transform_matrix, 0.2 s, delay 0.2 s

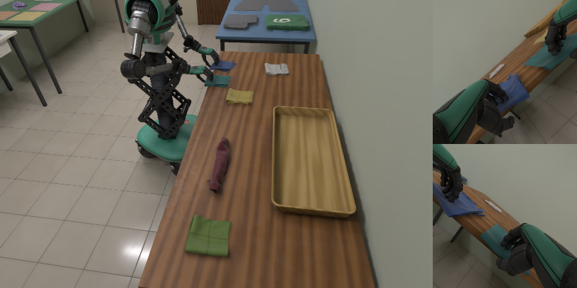R 316 -98 785, 50 9 -86, 85 15 51, 25, tips 15 27 125, 21 67 125, 4 67 125, -13 67 122, -28 69 109. L 316 108 785, 39 -10 -91, -89 23 -40, 37, tips 15 -21 124, 21 -73 125, 5 -73 125, -13 -73 122, -28 -75 109. Base. Camera 609 -1694 1680, -12 74 -66, 99 13 -3
right matrix: -0.179 0.848 0.499 0.316 0.984 0.153 0.093 -0.098 0.002 0.507 -0.862 0.785; gripper: 0.025; thumb: 0.015 0.027 0.125; index: 0.021 0.067 0.125; middle: 0.004 0.067 0.125; ring: -0.013 0.067 0.122; little: -0.028 0.069 0.109
left matrix: -0.248 -0.885 0.393 0.316 -0.969 0.229 -0.095 0.108 -0.006 -0.404 -0.915 0.785; gripper: 0.037; thumb: 0.015 -0.021 0.124; index: 0.021 -0.073 0.125; middle: 0.005 -0.073 0.125; ring: -0.013 -0.073 0.122; little: -0.028 -0.075 0.109
base: 0.000 0.000 0.000

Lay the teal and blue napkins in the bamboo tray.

right matrix: -0.180 0.799 0.574 0.318 0.984 0.144 0.107 -0.098 0.003 0.584 -0.812 0.783; gripper: 0.019; thumb: 0.015 0.030 0.124; index: 0.021 0.065 0.125; middle: 0.005 0.065 0.125; ring: -0.013 0.063 0.122; little: -0.028 0.065 0.109
left matrix: -0.247 -0.818 0.520 0.321 -0.969 0.213 -0.126 0.108 -0.008 -0.535 -0.845 0.784; gripper: 0.029; thumb: 0.015 -0.025 0.124; index: 0.021 -0.069 0.125; middle: 0.004 -0.071 0.125; ring: -0.013 -0.067 0.122; little: -0.028 -0.069 0.109
